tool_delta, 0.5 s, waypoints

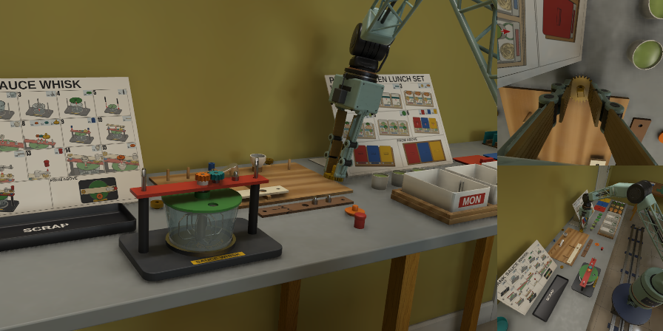R 260 404 1429, -17 98 -8, 45 0 -90, 34. Base. Camera 1303, 2 28 96, 100 -6 0

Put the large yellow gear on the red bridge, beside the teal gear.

R500500500500500500466 B500500500
